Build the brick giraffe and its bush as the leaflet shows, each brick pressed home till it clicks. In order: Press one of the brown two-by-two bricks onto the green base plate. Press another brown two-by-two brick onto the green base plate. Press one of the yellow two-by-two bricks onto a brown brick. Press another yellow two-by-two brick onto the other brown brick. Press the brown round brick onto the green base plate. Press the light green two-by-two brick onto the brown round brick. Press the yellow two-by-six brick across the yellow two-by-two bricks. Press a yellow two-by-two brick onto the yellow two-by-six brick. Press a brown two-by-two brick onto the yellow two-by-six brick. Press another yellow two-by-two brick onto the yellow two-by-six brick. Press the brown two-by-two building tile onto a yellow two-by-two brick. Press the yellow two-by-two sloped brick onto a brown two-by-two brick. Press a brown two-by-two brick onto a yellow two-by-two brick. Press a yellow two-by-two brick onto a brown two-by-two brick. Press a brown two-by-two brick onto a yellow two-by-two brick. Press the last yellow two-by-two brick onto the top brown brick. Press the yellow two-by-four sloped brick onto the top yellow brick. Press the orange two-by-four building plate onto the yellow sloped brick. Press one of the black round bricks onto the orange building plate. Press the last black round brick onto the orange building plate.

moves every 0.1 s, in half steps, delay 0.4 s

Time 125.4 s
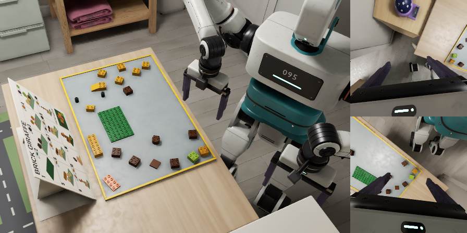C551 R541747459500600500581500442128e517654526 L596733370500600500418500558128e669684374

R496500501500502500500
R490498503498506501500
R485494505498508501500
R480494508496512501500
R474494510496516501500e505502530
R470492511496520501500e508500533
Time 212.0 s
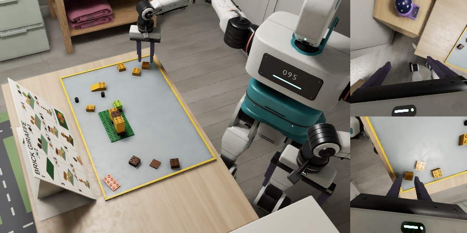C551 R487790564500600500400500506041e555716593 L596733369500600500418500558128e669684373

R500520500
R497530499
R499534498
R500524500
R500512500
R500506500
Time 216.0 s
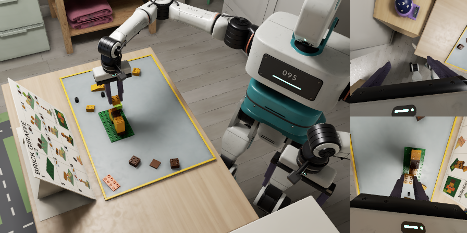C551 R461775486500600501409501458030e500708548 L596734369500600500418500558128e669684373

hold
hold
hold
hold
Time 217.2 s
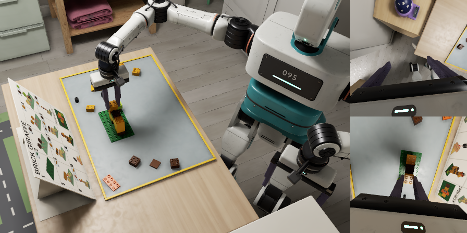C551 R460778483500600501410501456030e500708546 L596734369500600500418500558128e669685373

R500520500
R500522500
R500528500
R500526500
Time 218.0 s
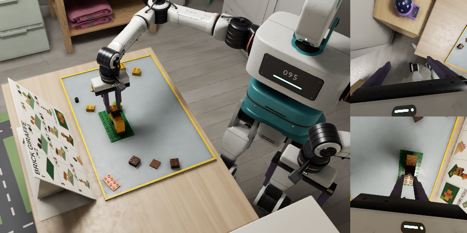C551 R460782482500600501410500456030e499709545 L596733370500600500418500558128e669684373

R500500500
R500498500
hold
hold
hold
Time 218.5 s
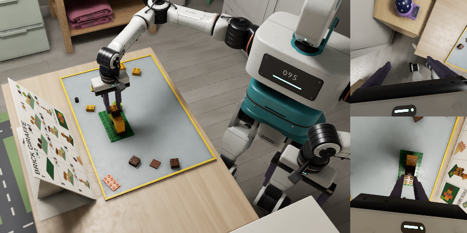C551 R460782482500600501410500456030e499709545 L596734369500600500418500558128e669685373

hold
hold
R501482497500502500500
R506464494500504500500
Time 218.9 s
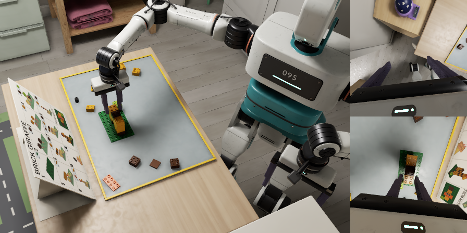C551 R460782482500600500410501456041e499709545 L596733369500600500418500558128e669684374

R520454477500512500500e498484492 Le500500500
R536458460500522500500
R553478440500532500500
R564504428500538500500
R566520423500540500500
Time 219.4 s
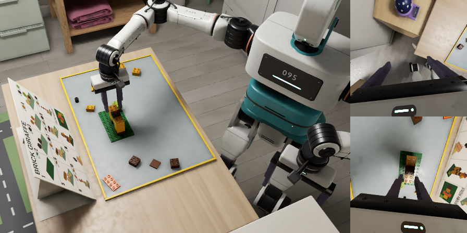C551 R460778482500600500410500457041e499709546 L596733370500600500418500558128e669684373

R568524421500542500500
R568526422499544498500
R566524423499542498500
R566524423500542500500e492500433
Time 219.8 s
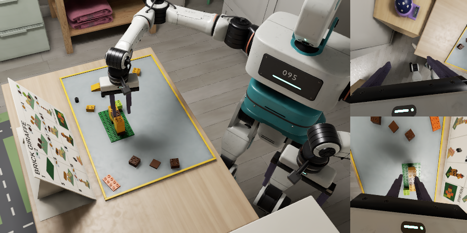C551 R471773470500600500402500479041e498706540 L596733370500600500418500558128e669684373

R566526423498542501500e496498432
R560528431498538501500e499502435
R551530440500532500500
R537532457499524498500
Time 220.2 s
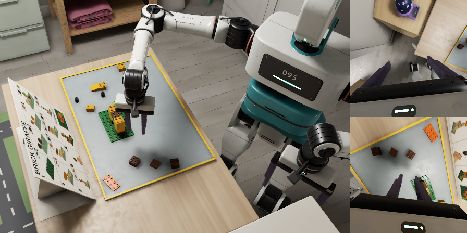C551 R488779450500600501401500515041e494707522 L596733370500600500418500558128e669684373

R525532471497516499500
R512526486498508501500
R505518494
hold
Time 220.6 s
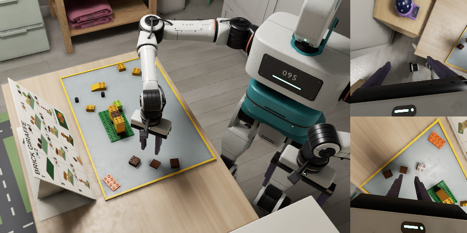C551 R499785437500600501408500538041e494708511 L596733369500600500418500558128e669685374

hold
hold
hold
R500500500
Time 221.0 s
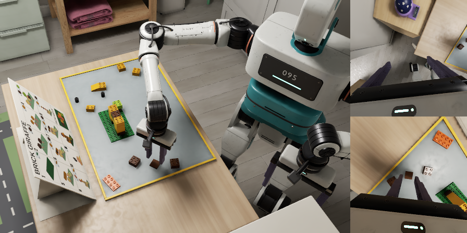C551 R503791433500600500411500545041e495710507 L596733369500600500418500558128e669685374

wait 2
R498512501
R498526501
R500536500
R500536500
R500528500
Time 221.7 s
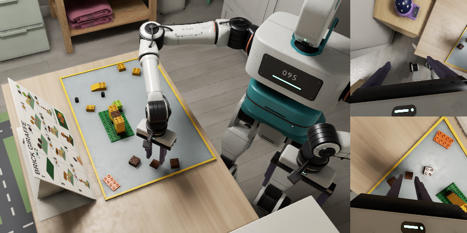C551 R503791433500600500411500545041e495711507 L596733369500600500418500558128e669685374

R500516500
hold
R500502500
R500500500500500500478
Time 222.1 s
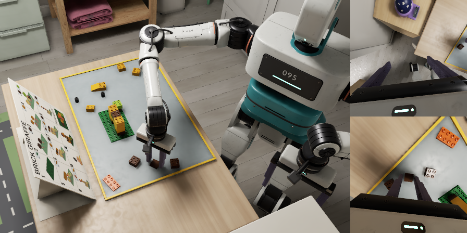C551 R503799433500600500411500545041e495714506 L596734369500600500418500558128e669685374

hold
hold
hold
hold
hold
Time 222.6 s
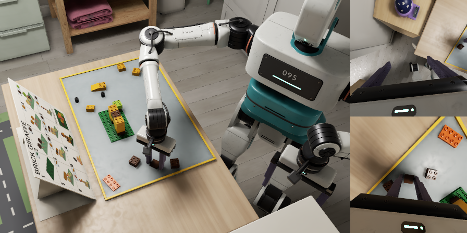C551 R503800433500600500411500545041e495714506 L596733369500600500418500558128e669685374

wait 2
R495486506500498500500
R489470512500492500500
R476458524500482500500
R461454537502472499500
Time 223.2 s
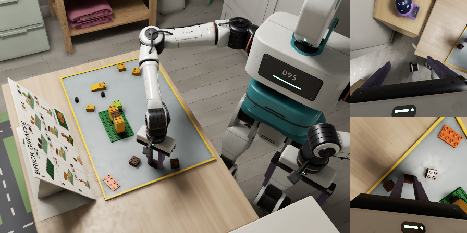C551 R503800433500600500411500545031e495714506 L596733369500600500418500558128e669685374

R450452547502464499500
R442454556500458500500
R439458561500454500500
R439458561502454499500e504484555
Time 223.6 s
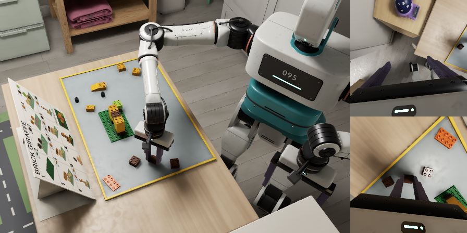C551 R499793437500600500407500536031e494711512 L596734369500600500418500558128e669685374

R439458561502454499500e506482546
R439458559500454500500
R444464555500458500500
R450470549500462500500
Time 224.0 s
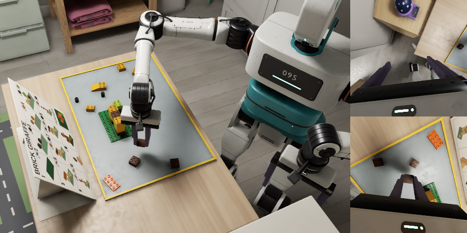C551 R486783449500600500400500504031e495707525 L596733370500600500418500558128e669684373

R458480540503468501500
R468490531503476501500
R481500519501486502500
R490506509500492500500
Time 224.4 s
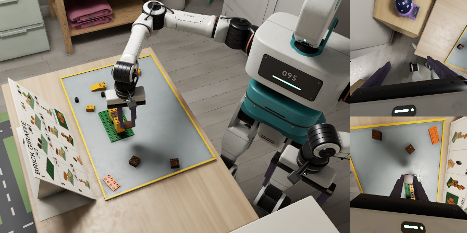C551 R474775461501600500403501475031e496706533 L596733370500600500418500558128e669685374

R497506503
hold
hold
R500500500
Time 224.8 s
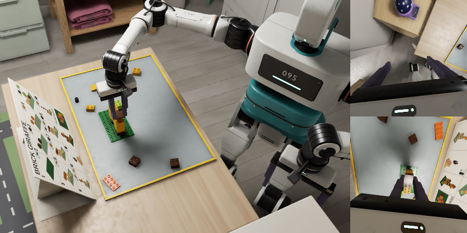C551 R467772468500600500409500458031e497706537 L596733369500600500418500558128e669685374

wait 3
R500510500
R500520500500498500500
R500522500
R500520500
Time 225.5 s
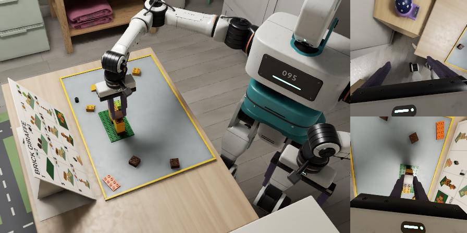C551 R467773468501600501410501456031e497706537 L596733369500600500418500558128e669685374

R500520500
R500520500
R500522500
R500528500500500500500
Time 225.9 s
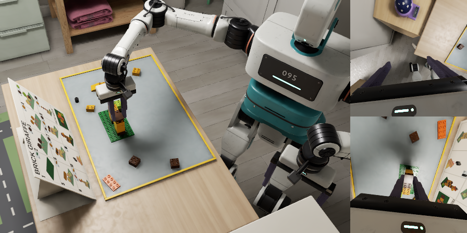C551 R467776468501600501411501455031e497707536 L596733369500600500418500558128e669685374

R500524500
hold
hold
R501512502
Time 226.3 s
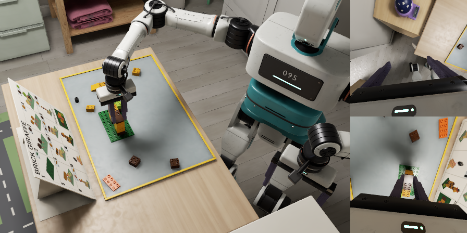C551 R467779468500600500411500455031e497708536 L596733370500600500418500558128e669685374

R501502502499500498511
R500500500
R500498500
hold
hold
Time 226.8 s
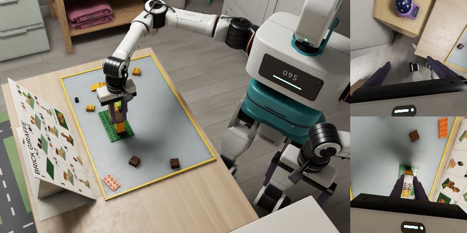C551 R467779468500600500410500455031e497708537 L596734370500600500418500558128e669685374

hold
R495484506500502500500
R485468513500506500500
R465470530500516500500
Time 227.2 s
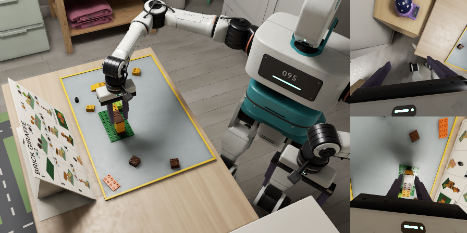C551 R467779468500600500411500455042e497708537 L596733369500600500418500558128e669685374

R444480549502524499500
R430496564502530499500
R421510570501534502500e504498511
R417518571501536502500e501498504
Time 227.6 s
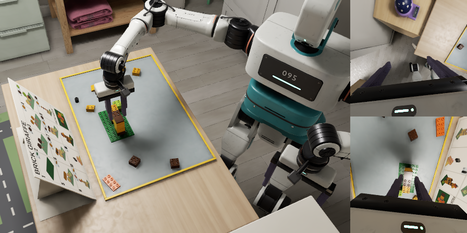C551 R463774471500600500408500461042e497707538 L596733369500600500418500558128e669685374

R420524566501536502500e498502494
R434542558501530502500
R449554545501522502500
R468554526501512502500
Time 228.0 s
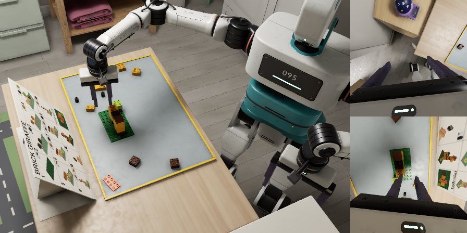C551 R448774484501600500402501482042e498707540 L596733370500600500418500558128e669685374

R485548511501506502500
R493534504
R497520503
R500510500
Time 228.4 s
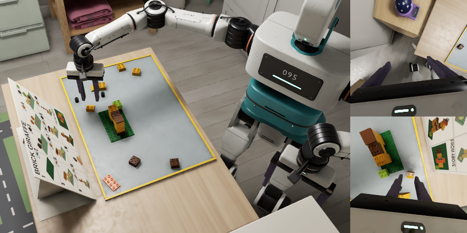C551 R435785496501600500400501503042e497709537 L596734370500600500418500558128e669684373

hold
hold
hold
hold
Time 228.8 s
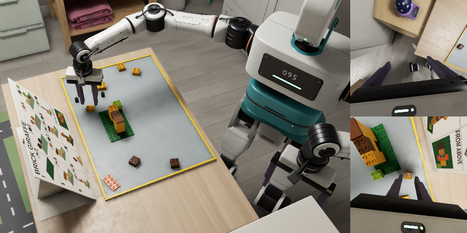C551 R434791497500600500400500504042e496711536 L596733369500600500418500558128e669684373

R499508498500498500500
R501520497500494500500
R501530497
R500534500500498500500
R500526500
R500514500
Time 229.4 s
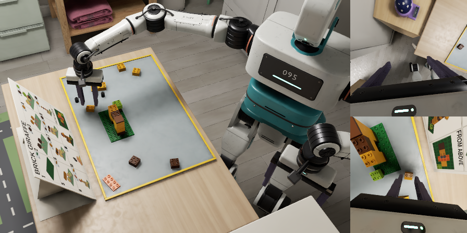C551 R434792497500600500400500502042e496711536 L596733369500600500418500558128e669684373

R500506500
R500502500
hold
R500500500500500500478
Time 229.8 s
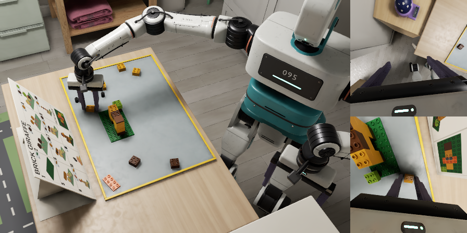C551 R434798497500600500400500501042e496713534 L596733370500600500418500558128e669684373

hold
hold
hold
hold
hold
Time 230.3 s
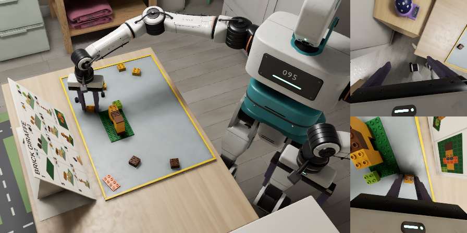C551 R434799497500600500400500501042e496713534 L596733369500600500418500558128e669684373

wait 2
R500482500500502500500
R503462497500508500500
R508446493500524500500
R514438490500538500500
R521444485500550500500
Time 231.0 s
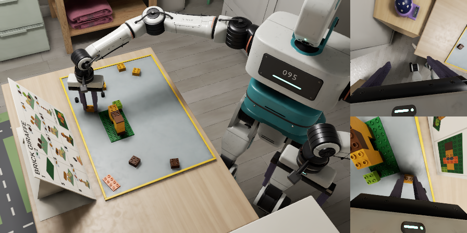C551 R434797497500600500400500501030e496713535 L596734369500600500418500558128e669684373

R522456485499560498500
R524466482499564498500
R524472484500564500500
R524476484500564500500
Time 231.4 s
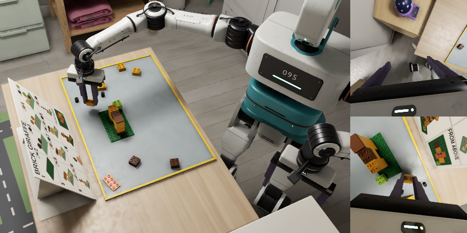C551 R437785494500600500404500528030e497710539 L596733369500600500418500558128e669684373

R524480482499564498500
R524480482499564498500e501490504 Le500502500
R524478482500564500500e501488504
R524478484500564500500
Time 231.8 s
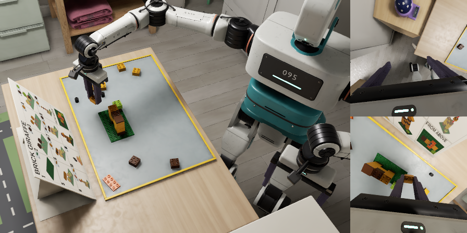C551 R442778491500600500428500570030e498708541 L596733370500600500418500558128e669684373

R522480485500564500500
R522480483500564500500
R524480482499562498500
R524480484499562498500
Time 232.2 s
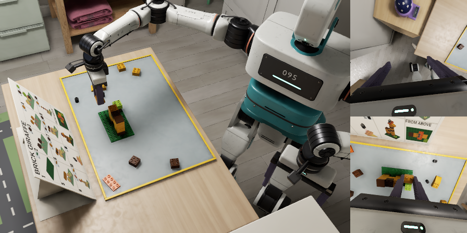C551 R448773487500600500470500595030e498707542 L596733369500600500418500558128e669685373

R524478484500564500500
R524478484500564500500
R524480482499564498500
R522484483499564498500
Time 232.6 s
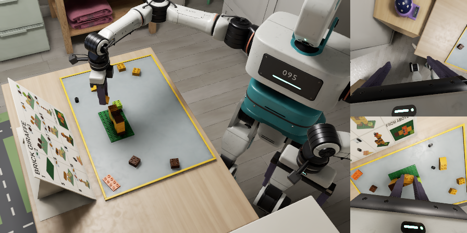C551 R453769483500600499517501598030e499706543 L596734369500600500418500558128e669685373

R522490483502562499500
R522498485502558499500
R519508488500552500500
R514522491499540498500
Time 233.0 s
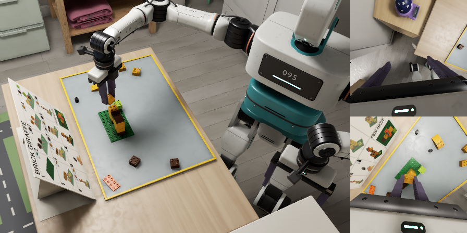C551 R458764480500600499562501579030e499706543 L596734369500600500418500558128e669685373

R508532493499526498500e503496501
R505530496500514500500e501498502
R501518497
R500508500
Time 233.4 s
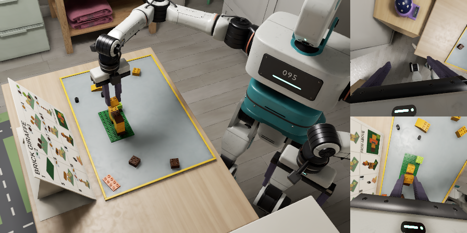C551 R462766477500600500587500549030e498706542 L596733370500600500418500558128e669685373

R500502500
hold
hold
hold
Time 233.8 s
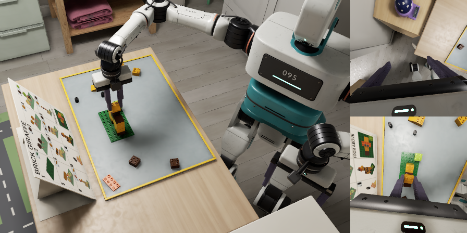C551 R463771476500600500590500544030e498706542 L596733369500600500418500558128e669685373

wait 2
R500508500
R498514501
R498516501
R500516500
R502518499
R502518499
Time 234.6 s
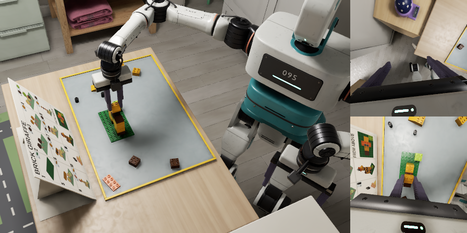C551 R463771476500600500590500544030e498706542 L596733369500600500418500558128e669685373

R500518500
R500520500
R500522500
R500526500
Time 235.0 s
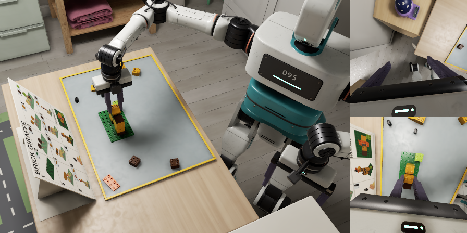C551 R463775476500600500590500544030e498707542 L596733369500600500418500558128e669685373

R500526500500500500500
hold
hold
R500512500
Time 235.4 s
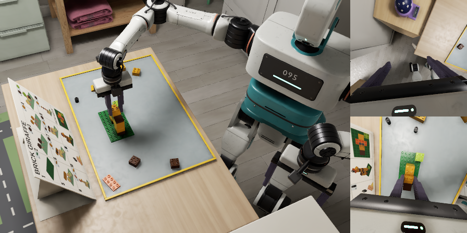C551 R463778476500600500590500544030e498707542 L596733370500600500418500558128e669685373

R500502500499500498511
R500500500
R500498500500500500500
hold
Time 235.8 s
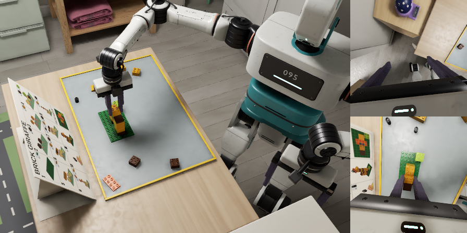C551 R463778476499600500590501544030e498707542 L596733370500600500418500558128e669685373

hold
hold
R501484497
R504468492500498500500
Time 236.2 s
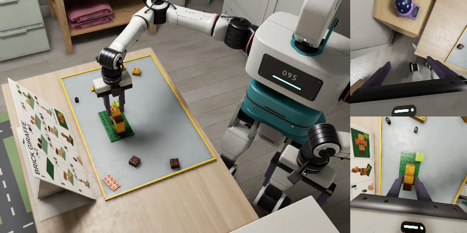C551 R463778476500600500590500544041e498707543 L596733369500600500418500558128e669685373

R511462476500490500500
R522468456500482500500
R531494438500476500500
R536522428500470500500
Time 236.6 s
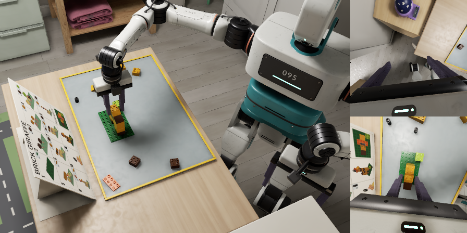C551 R463774475500600499590501544041e498707542 L596733370500600500418500558128e669685373

R538538426500470500500
R536544426500470500500e491502442
R536544426500470500500e493498435
R536542426500470500500e495506437
